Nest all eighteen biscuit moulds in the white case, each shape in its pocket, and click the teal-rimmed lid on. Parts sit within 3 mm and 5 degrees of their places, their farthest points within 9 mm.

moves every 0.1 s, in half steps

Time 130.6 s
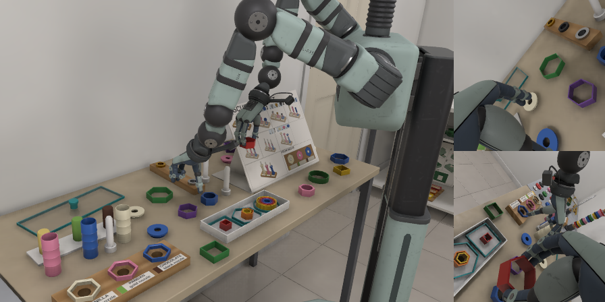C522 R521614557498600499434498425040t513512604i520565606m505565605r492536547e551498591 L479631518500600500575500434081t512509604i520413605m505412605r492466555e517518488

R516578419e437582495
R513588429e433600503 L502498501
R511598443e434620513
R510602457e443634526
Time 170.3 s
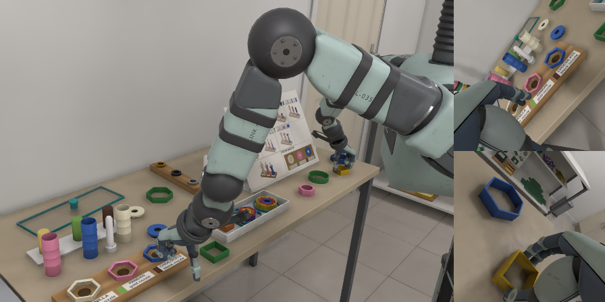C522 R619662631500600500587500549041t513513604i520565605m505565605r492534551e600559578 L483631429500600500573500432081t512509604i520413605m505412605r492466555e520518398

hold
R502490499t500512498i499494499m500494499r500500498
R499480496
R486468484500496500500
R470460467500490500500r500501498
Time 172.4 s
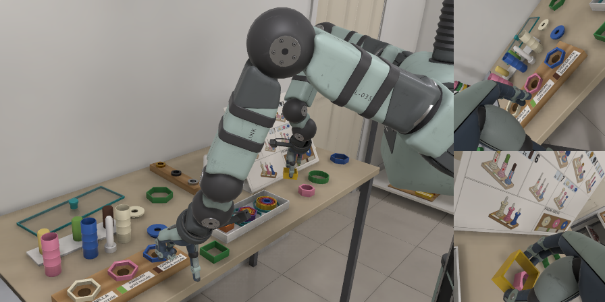C522 R557641570499600500504500600040t512513604i520565605m505565605r492536547e570536566 L483631429500600500573500432081t512509604i520413605m505412605r492466555e520518398

R434482430500460500500e449492459
R432482430499460502500
R431482427499460502500
R429482427499460502500
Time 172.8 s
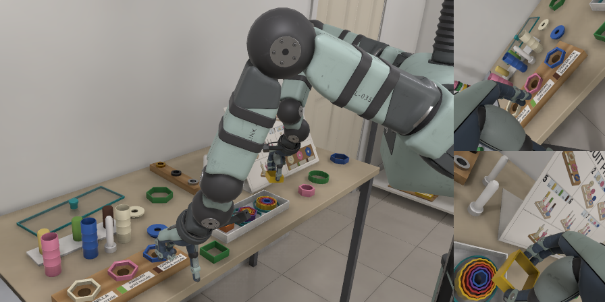C522 R545638558499600499479500598040t512513604i520565605m505565605r492536547e559534557 L483631429500600500573500432081t512509604i520413605m505412605r492466555e520518398

R427482424500462500500
R424484421500462500500
R422490421500462500500
R422500421499462502500t502512499m499494499r500501499e468508456
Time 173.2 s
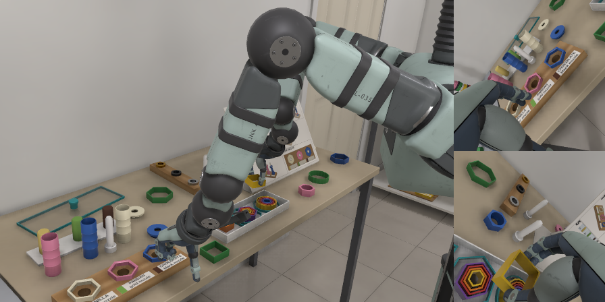C522 R526635540500600499449500586040t512513604i520565605m505565605r492536547e551531545 L483631428500600500573500432081t512509604i520413605m505412605r492466555e520518398

R426518422498466501500e468522456
R433540428498468499500e468540458
R447562444500472500500
R464574463499478502500
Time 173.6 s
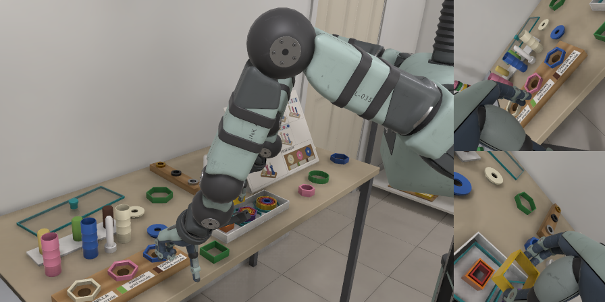C522 R512643525500600499431501572040t513512605i520565605m505565605r492537546e544538536 L483631428500600500573500432081t512509604i520413605m505412605r492466555e520518398

R482568481499484502500
R495550495499490502500t500513498
R500524500
R502506501
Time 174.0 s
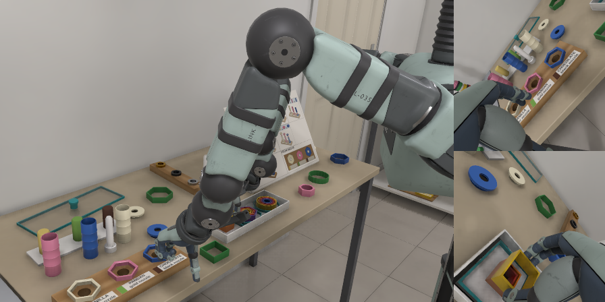C522 R509654523500600499425500566040t513512605i520565605m505565605r492537546e543547534 L483631428500600500573500432081t512509604i520413605m505412605r492466555e520518398

R502500499
hold
hold
hold
R503498503
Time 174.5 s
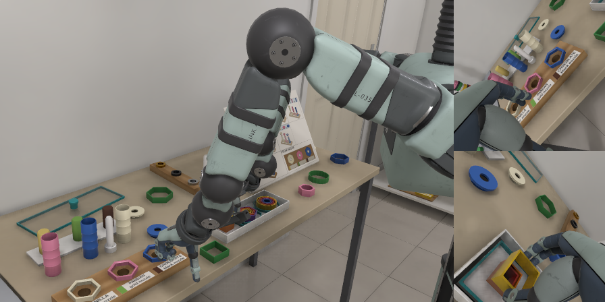C522 R509654522499600499425500566040t513513604i520565605m505565605r492537546e543547534 L483631428500600500573500432081t512509604i520413605m505412605r492466555e520518398

hold
Rt499512498
hold
hold
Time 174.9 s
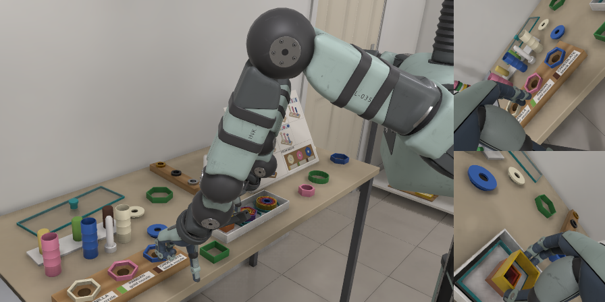C522 R509654523499600499425500566040t512513604i520565605m505565605r492537546e543547534 L483631428500600500573500432081t512509604i520413605m505412605r492466555e520518398

R498502499501498498500
R496506499501496496500
R496510499
R500512500502500499500
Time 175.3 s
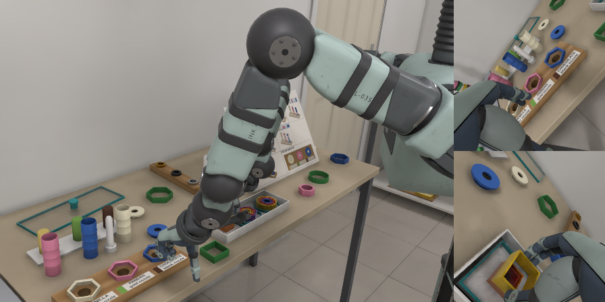C522 R508655523501600499424501565040t512512604i520565605m505565605r492537546e542548533 L483631428500600500573500432081t512509604i520413605m505412605r492466555e520518398

R502516499
R502520499
R502520501
R502518501
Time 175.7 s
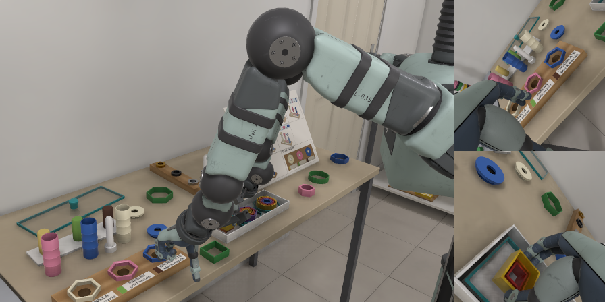C522 R508659523502600500424501565040t512512604i520565605m505565605r492537546e542551532 L483631428500600500573500432081t512509604i520413605m505412605r492466555e520518398

R502512501
R502508501
Rt502513499
R502500501
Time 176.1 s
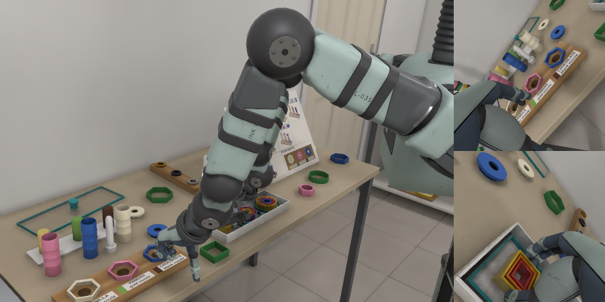C522 R508661523502600500424501565040t512512604i520565605m505565605r492537546e542553531 L483631428500600500573500432081t512509604i520413605m505412605r492466555e520518398

hold
hold
R502500499500498500500t500506499i500497500m500497499
Rt499500500i500499500m500499500
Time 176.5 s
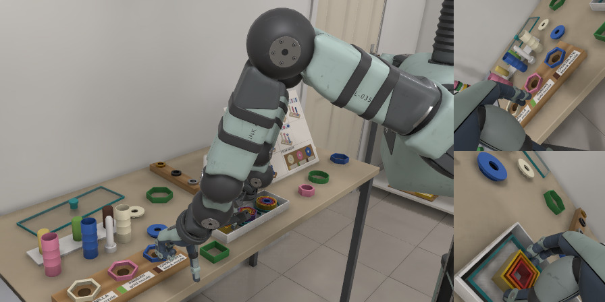C522 R508662523502600500424501565040t513513605i520565605m505565605r492537546e542553531 L483631428500600500573500432081t512509604i520413605m505412605r492466555e520518398

Rt500499500i500501500m500501500
hold
R502498501t500499500i500501500m500501500
Ri500501500m500501500
Rt500495500i500505500m500505500
R502498501t500493500i500508500m500508500r500499504
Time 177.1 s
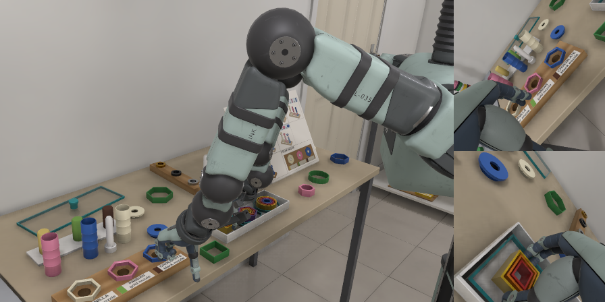C522 R508662523502600500424501565046t512509605i520568605m505568605r492537546e542553531 L483631428500600500573500432081t512509604i520413605m505412605r492466555e520518398

R502490501t500490500i500511500m500511500
R502480501t500490500i500511500m500511500r500499504
R502466501500502500500t500489499i500510500m501514499r500499505
R507460504t501490499i500508500m501512500
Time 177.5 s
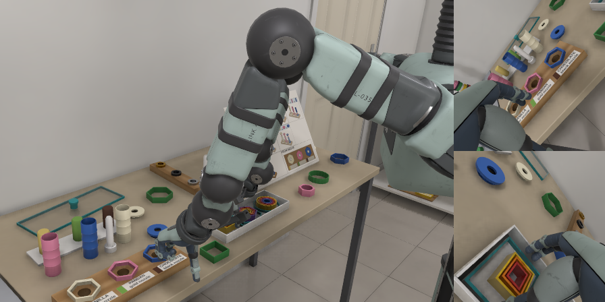C522 R508658523502600500424501565072t512497605i520582605m505582605r492535551e542550532 L483631428500600500573500432081t512509604i520413605m505412605r492466555e520518398

R521460520t501493499i500506500r500499504
R539466540i500504499m500503500
R558476561
R569488575e546480577
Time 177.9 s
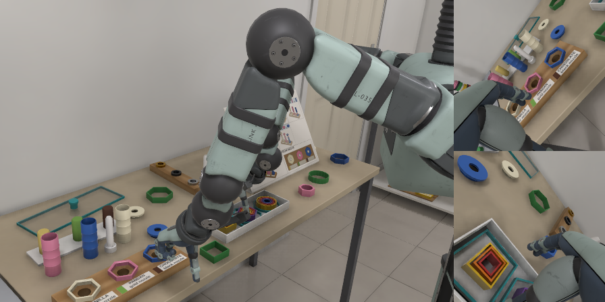C522 R515651530502600500424501565081t513490604i520587605m505589605r492534555e546542540 L483631428500600500573500432081t512509604i520413605m505412605r492466555e520518398

R576496581500502500500e553484579
R577498581500504500500
R576500581500510500500
R576500581499514502500
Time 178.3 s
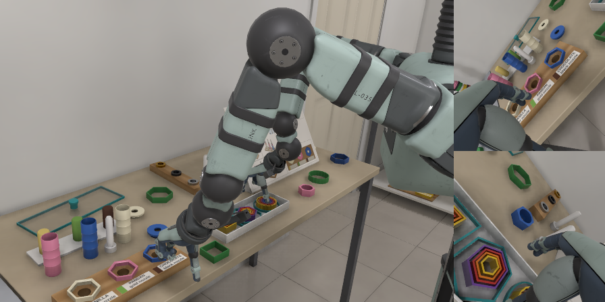C522 R531651547502600500427501568081t513490604i520588605m505589605r492534555e557539556 L483631429500600500573500432081t512509604i520413605m505412605r492466555e520518398

R576502579499516502500
R576502579500518500500
R574502580500520500500
R574502580499522502500
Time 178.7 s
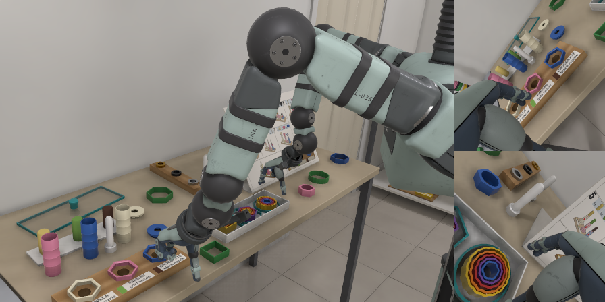C522 R547651564501600499436501577081t513490604i520588605m505589605r492534555e571537567 L483631429500600500573500432081t512509604i520413605m505412605r492466555e520518398

R576502581501522502500
R576500579502520501500
R576500579502518501500
R576502579499518502500
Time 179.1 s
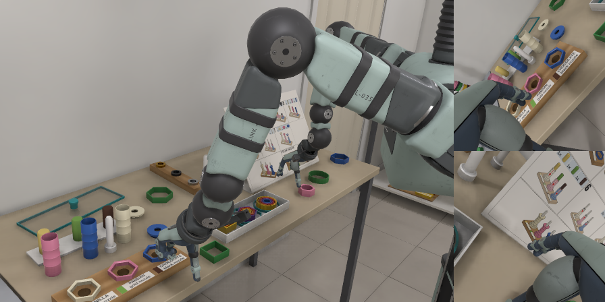C522 R562652580501600500448501586081t513490604i520588605m505589605r492534555e585535573 L483631429500600500573500432081t512509604i520413605m505412605r492466555e520518398

R576502579499516502500
R574500578500512500500
R574500578
R574500578502502501500
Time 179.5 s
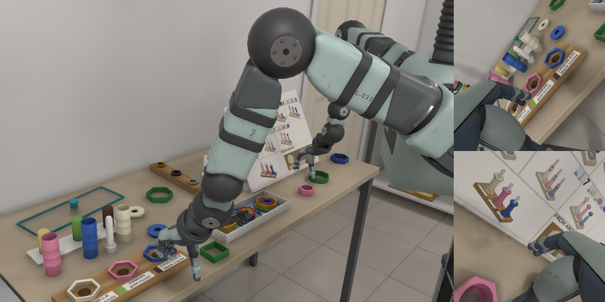C522 R576653595500600499456501590081t513490604i520588605m505589605r492534555e593535576 L483631429500600500573500432081t512509604i520413605m505412605r492466555e520518398

R572502571
R566500563
R550500551
R534500534
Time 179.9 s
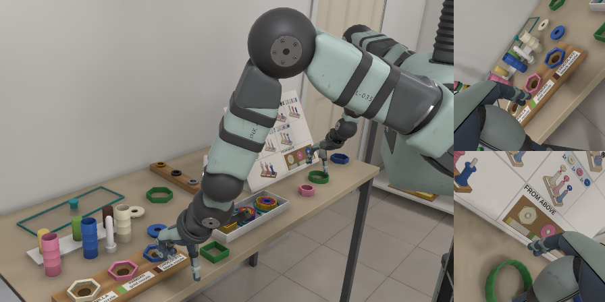C522 R591653611500600499456500590081t513490604i520588605m505589605r492534555e598538578 L483630429500600500573500432081t512509604i520413605m505412605r492466555e520518398

R519498515
hold
hold
R501498498
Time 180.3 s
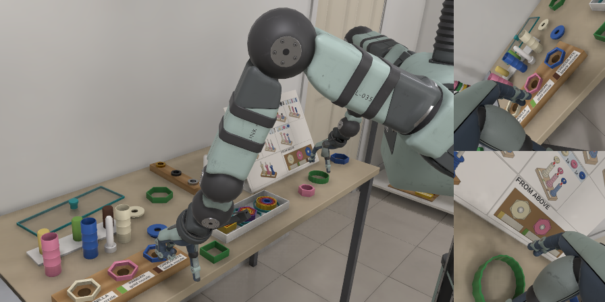C522 R593653613500600500456500590081t513490604i520588605m505589605r492534555e599538578 L483631429500600500573500432081t512509604i520413605m505412605r492466555e520518398

R501502498
R503516497
R503530495e529524506
R502534494
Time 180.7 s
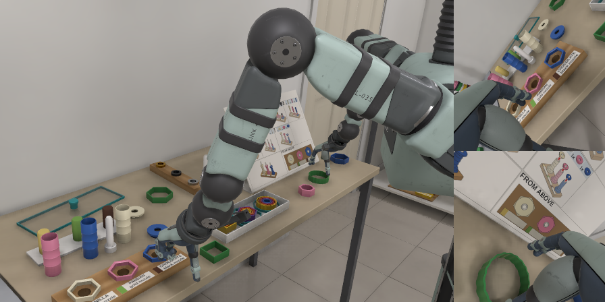C522 R593657613500600499456500590081t513490604i520588605m505589605r492534555e602541579 L483631429500600500573500432081t512509604i520413605m505412605r492466555e520518398

R501530496
R502522499
R501514498
R501506498502502501500
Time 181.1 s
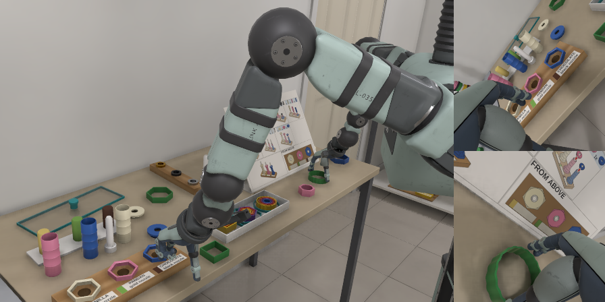C522 R593662613500600499456500590081t513490604i520588605m505589605r492534555e607546579 L483631429500600500573500432081t512509604i520413605m505412605r492466555e520518398

hold
R501498498500500500500
hold
hold
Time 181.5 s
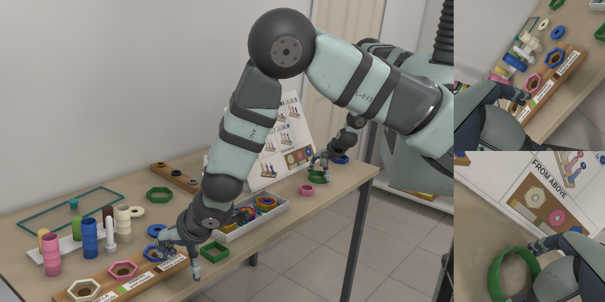C522 R593663613500600500457500590081t513490604i520588605m505589605r492534555e608546579 L483631429500600500573500432081t512509604i520413605m505412605r492466555e520518398

hold
hold
R501498496
R501496496
R501496496
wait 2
Rt500505501i500498501m500498500
Rt500508501i500495501m500495500
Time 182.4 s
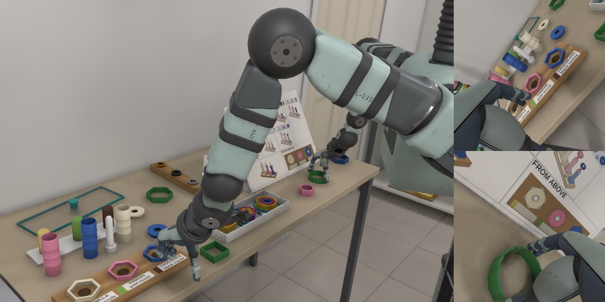C522 R593663613500600500457500590081t513493604i520587605m505588605r492534555e607546579 L483631429500600500573500432081t512509604i520413605m505412605r492466555e520518398

Rm500495500
Rt500505500i500496500m500495500
Rt499504500i500497500m500495500
Rt499502500i500498500m500495500
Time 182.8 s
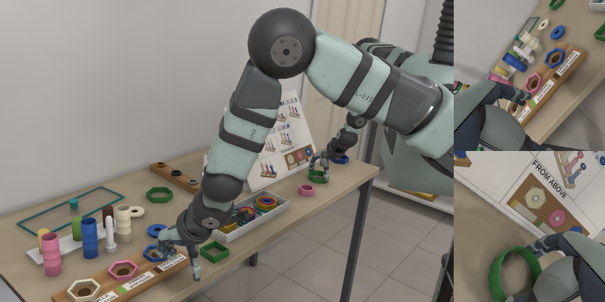C522 R593663613500600500457500590071t513498604i520582606m505582605r492534555e607546579 L483631429500600500573500432081t512509604i520413605m505412605r492466555e520518398

Rt500501500i500501500m500499500
Rt501506501i500499500m500498500
Rt501512501i500496501m500496500r500500497
Rt500513501i500494501m500494500
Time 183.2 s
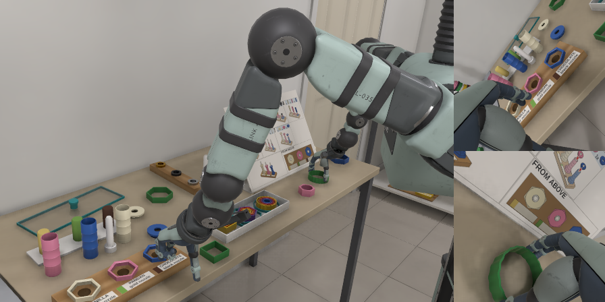C522 R593663613500600500457500590070t513500605i520582606m505582605r492534554e607546579 L483631429500600500573500432081t512509604i520413605m505412605r492466555e520518398

hold
Rm500493500r500500498
Rr500500498
Rr500500498
hold
Rr500500498
R501490496
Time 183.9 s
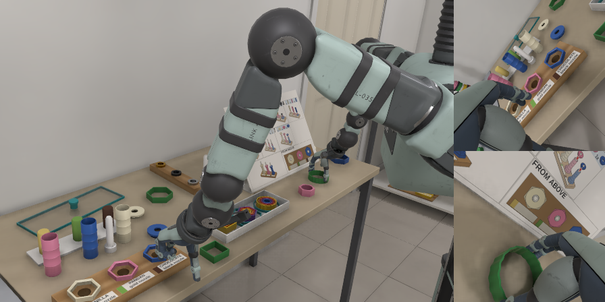C522 R593663613500600500457500590069t513500605i520581606m505582605r492534550e607546579 L483631429500600500573500432081t512509604i520413605m505412605r492466555e520518398

R499482496
R486468482500492500500t501512501r500501498
R472460465500484500500
R454458446502474501500
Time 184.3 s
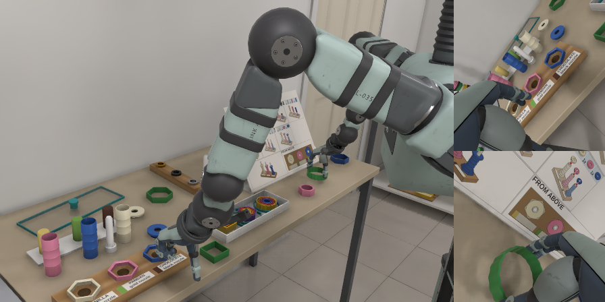C522 R590657609500600500452500588069t513500605i520581606m505582605r492535548e601541578 L483631429500600500573500432081t512509604i520413605m505412605r492466555e520518398

R444462433502466501500
R440466432500462500500r500501499
R441472434500460500500
R446476438500460500500
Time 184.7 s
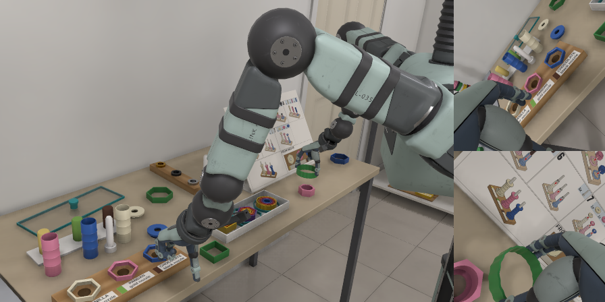C522 R577650596500600500431500572069t513500605i520581606m505582605r492536547e592535576 L483631429500600500573500432081t512509604i520413605m505412605r492466555e520518398

R450480441500460500500
R450480441499460502500
R452480441499460502500
R451480443500460500500e475486487
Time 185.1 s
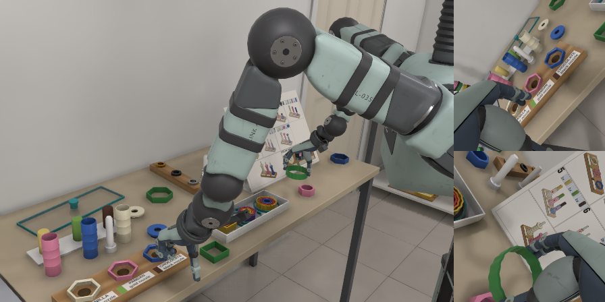C522 R567646584500600500413500549069t513500605i520581606m505582605r492536547e586532573 L483631429500600500573500432081t512509604i520413605m505412605r492466555e520518398

R451482443500460500500
R450484441498460499500
R448488438498460499500
R443494437500460500500
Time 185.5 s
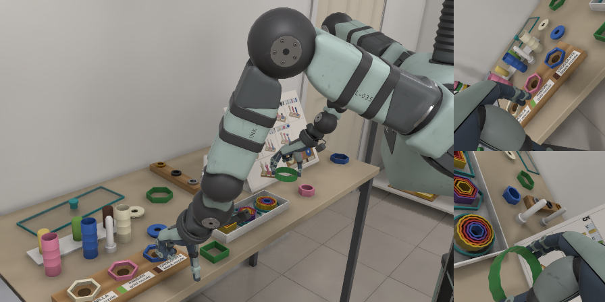C522 R557644574500600499403500525069t513500605i520581606m505582605r492536547e579529569 L483631429500600500573500432081t512509604i520413605m505412605r492466555e520518398

R441502434499460502500
R445522435499462502500
R452540441500468500500
R467546460500476500500
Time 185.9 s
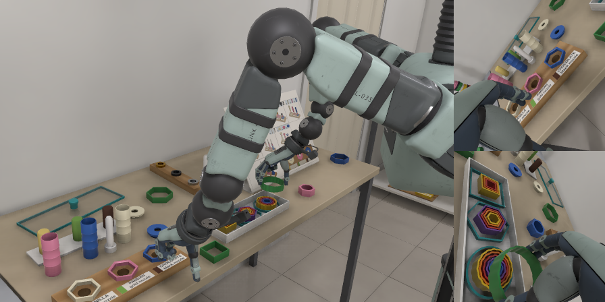C522 R544648559500600499400500495069t513500605i520581606m505582605r492536547e570533565 L483631429500600500573500432081t512509604i520413605m505412605r492466555e520518398

R484540481500484500500
R498524493
R503508497
hold
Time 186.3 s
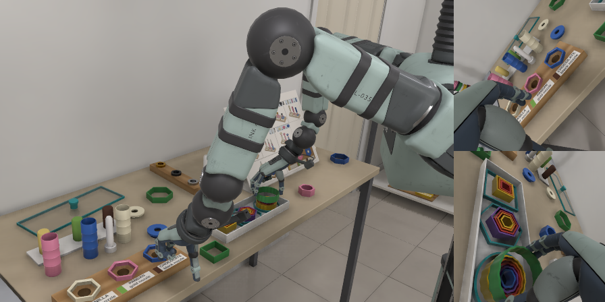C522 R541654557500600499401500488069t513500605i520581606m505582605r492536547e567539565 L483631429500600500573500432081t512509604i520413605m505412605r492466555e520518398

hold
R501502498
R501506496
R503508497501500498500
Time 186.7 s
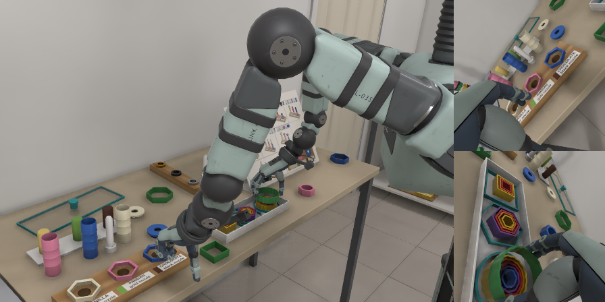C522 R541655557500600499401500488069t513500605i520581606m505582605r492536547e567540565 L483631429500600500573500432081t512509604i520413605m505412605r492466555e520518398

R503510497
R501516498
R501522498
R502522499
